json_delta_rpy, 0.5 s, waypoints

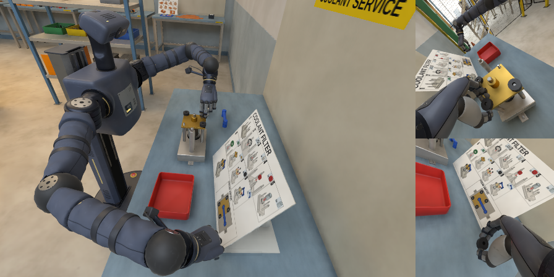R 556 -532 914, -1 1 -100, 67 74 0, 22, tips 14 27 124, 24 63 125, 6 64 125, -10 43 56, -22 42 51. L 466 46 998, 0 1 -100, -10 100 1, 25, tips 14 -27 124, 24 -67 125, 6 -67 126, -10 -40 66, -21 -39 60. Base. Camera 572 -768 1497, -7 78 -62, 99 15 6

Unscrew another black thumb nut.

{"right": {"position": {"x": 4.0, "y": -13.6, "z": -44.0}, "rotation": {"roll": -0.2, "pitch": -0.2, "yaw": -6.0}, "grip": 0.08, "thumb": {"thumb_x": 1.0, "thumb_y": 12.0, "thumb_z": -2.9}, "index": {"index_x": -1.0, "index_y": -4.0, "index_z": -1.0}, "middle": {"middle_x": 0.0, "middle_y": -7.0, "middle_z": -3.0}, "ring": {"ring_x": -0.1, "ring_y": 0.2, "ring_z": -0.3}, "little": {"little_x": 0.4, "little_y": 0.0, "little_z": 0.0}}, "left": {"position": {"x": -0.2, "y": -0.3, "z": 0.4}, "rotation": {"roll": -0.9, "pitch": -0.1, "yaw": 35.3}, "grip": 0.08, "thumb": {"thumb_x": 2.5, "thumb_y": -16.4, "thumb_z": -4.6}, "index": {"index_x": -1.3, "index_y": 11.1, "index_z": -2.2}, "middle": {"middle_x": -0.7, "middle_y": 7.3, "middle_z": -3.2}, "ring": {"ring_x": 0.1, "ring_y": -0.1, "ring_z": -5.7}, "little": {"little_x": 1.0, "little_y": -0.1, "little_z": -4.8}}, "base": {"forward": 0.1, "left": 0.0, "turn_left": 0.0}}
